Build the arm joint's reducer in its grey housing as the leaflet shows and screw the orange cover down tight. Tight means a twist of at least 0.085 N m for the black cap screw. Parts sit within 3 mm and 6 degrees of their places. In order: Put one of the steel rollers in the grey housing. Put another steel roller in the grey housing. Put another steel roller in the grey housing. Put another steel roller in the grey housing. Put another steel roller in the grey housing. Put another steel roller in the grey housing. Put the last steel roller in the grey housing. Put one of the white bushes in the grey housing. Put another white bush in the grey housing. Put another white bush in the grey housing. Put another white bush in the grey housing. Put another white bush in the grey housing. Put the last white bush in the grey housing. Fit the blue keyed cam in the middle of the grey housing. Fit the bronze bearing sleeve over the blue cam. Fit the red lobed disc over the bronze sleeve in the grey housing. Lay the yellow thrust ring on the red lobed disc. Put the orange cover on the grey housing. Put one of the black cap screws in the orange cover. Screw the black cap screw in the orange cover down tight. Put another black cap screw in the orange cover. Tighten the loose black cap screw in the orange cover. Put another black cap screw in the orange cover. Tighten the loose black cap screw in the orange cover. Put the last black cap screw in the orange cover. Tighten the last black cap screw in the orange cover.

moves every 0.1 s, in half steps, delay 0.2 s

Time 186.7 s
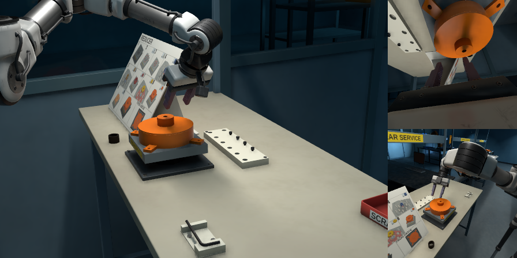C520 R488587542469582548418502443049e425515545

R577538515473494478500e518550511
R577542515473492478500
R575546514473492478500
R573548512473492478500
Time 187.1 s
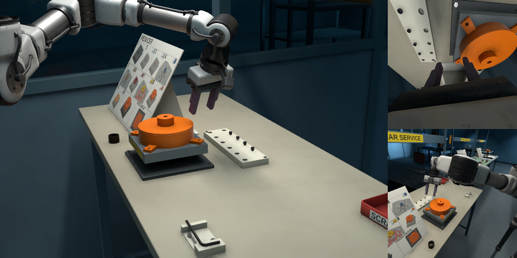C520 R504592545479593530421503438049e429524547

R571548513473494478500
R573550514474494480500e528556497
R573552514478494483475e540552490
R563548513487496488500e537542487
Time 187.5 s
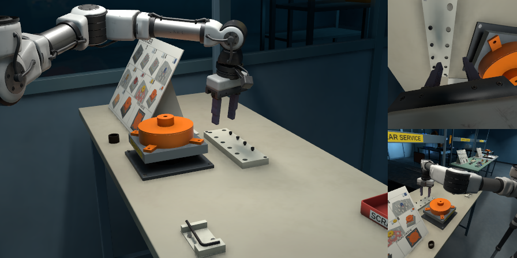C520 R519601548492599511425501433049e434537548

R547540511493498494500e533534486
R525522507e519518491
Re507502496
R500502500
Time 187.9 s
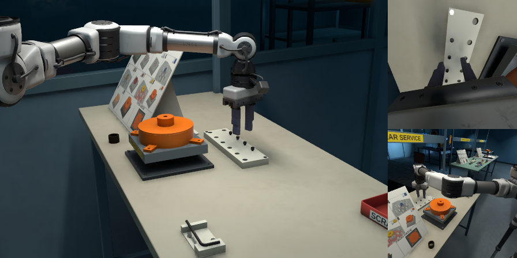C520 R531611551500600500427500431032e441545546

hold
hold
hold
hold
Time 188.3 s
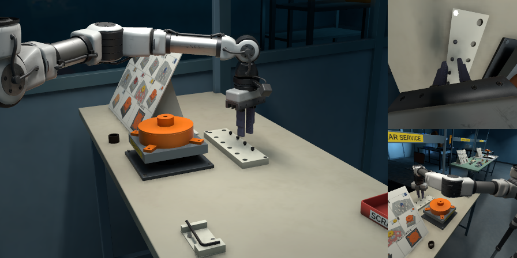C520 R532612551500600500427500431024e443546545

R500514500
R501530502
R501536502
R500530500
R498518499
hold
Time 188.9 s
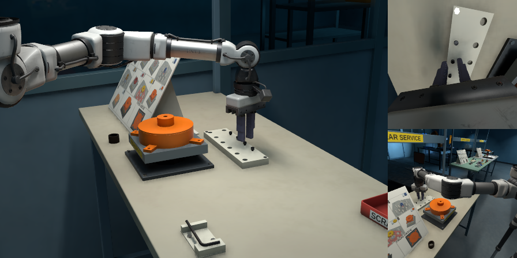C520 R532616551500600500427500431024e443548545

hold
R500500500501500498476
hold
hold
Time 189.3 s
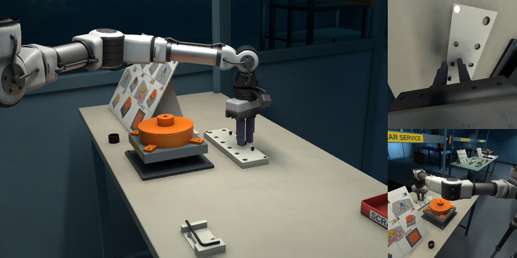C520 R532619551500600500427500431024e443550546

hold
hold
hold
R500498500
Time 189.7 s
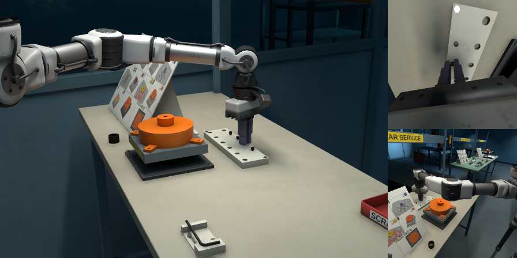C520 R532619551501600500427501431008e442550546

R500486500
R499468498
R485452488
R465444476e465462515
R443444459e442458521
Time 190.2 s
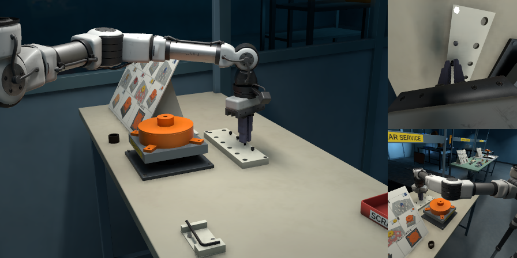C520 R532616551501600500427501431008e442548546

R428446447e432460523
R418452438e426466521
R418452438e429464516
R423456441
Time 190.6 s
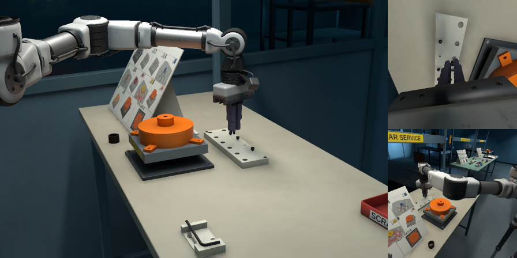C520 R522605544501600501427501431008e432541550

R429462447
R443482457
R459504468
R478528482
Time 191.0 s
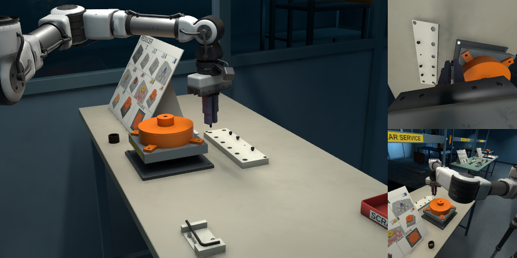C520 R505595531501600501427501431008e416534553

R490538491e495514503
R497530497e502508501
hold
hold
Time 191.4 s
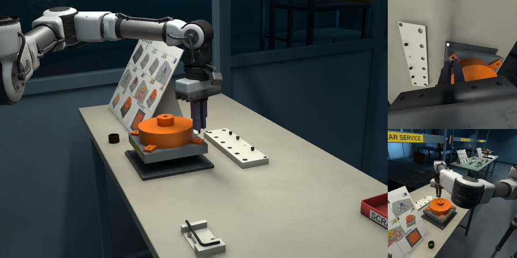C520 R501600527501600500427500431008e414536553

hold
R500502500
R498504499
R498508499
R500508500
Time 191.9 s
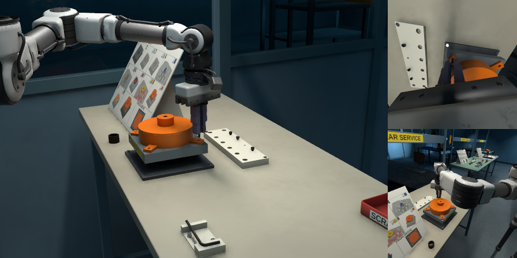C520 R501601527501600500427500431008e414537553

R501510498
R501508498
R500508500
R500508500
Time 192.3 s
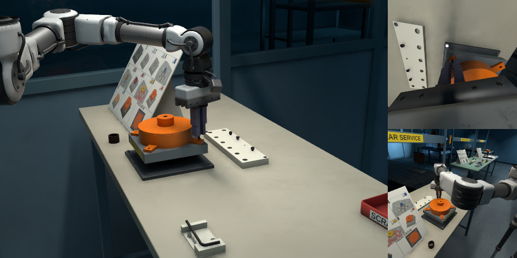C520 R501603527501600500427500431008e414537553

R500510500
R500510500
R500508500
hold
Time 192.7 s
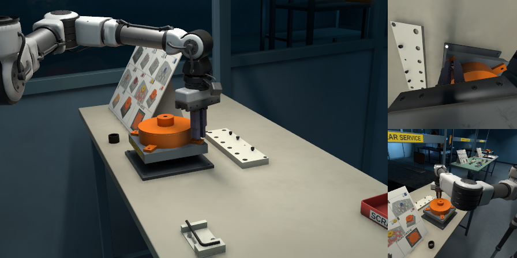C520 R501605527501600500427500431008e414538553

hold
hold
R500504500500506500500
R500504500500540500500
R500504500500580500500e500502500
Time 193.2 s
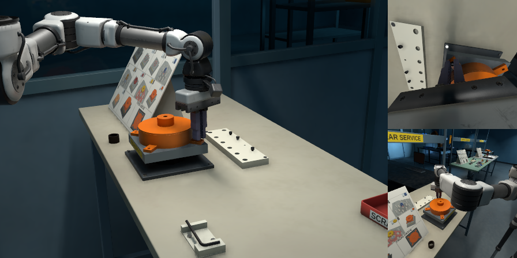C520 R501605527501600500427501431008e414539553

R500504500500602500500
R500504500500606500500
R500504500500608500500e502512501
R500504500500608500500
